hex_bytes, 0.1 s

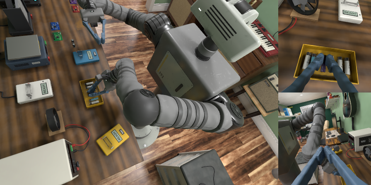R -57 504 479, 37 7 -93, -93 4 -36, 0. L -92 752 332, -63 74 -24, -35 0 94, 6. Camera 782, 20 88 43, 98 -22 0

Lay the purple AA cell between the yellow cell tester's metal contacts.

800800800800800800FFF800800800800800800E08
